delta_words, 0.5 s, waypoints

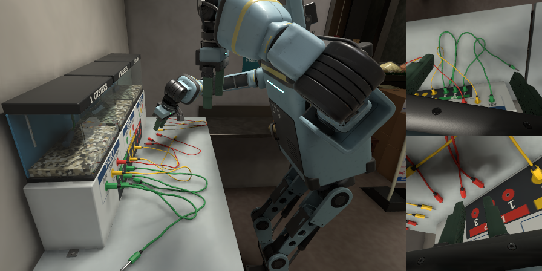R -190 434 1013, -42 87 25, -49 2 -87, 27. L 31 172 602, 1 100 0, -27 0 -96, 110. Base. Camera 545, 1 42 91, 100 -3 0

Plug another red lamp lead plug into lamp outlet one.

R left 21 down 36 away 26 tipnear 1 ccw 31 L away 1 B500500500
